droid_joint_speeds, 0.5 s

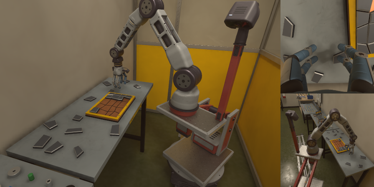R joints 75 31 111 -11 38 -89, 405 -509 64, -11 -4 -99, 92 37 -11, 56, tips 18 -35 146, 18 36 147, -18 36 146, -18 -36 146. Torso joints 361. Base. Camera 1051 476 546, -59 -68 -43, -76 65 2

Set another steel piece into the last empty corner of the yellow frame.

[0.42, 0.26, -0.53, 0.23, 0.27, -0.34, 0.56, 0.000, 0.000, 0.000, 0.000, 0.000, 0.000, 0.000, 0.000, 0.000, 0.000, -0.003, 0.000, 0.000, 0.000, 0.000, 0.000]
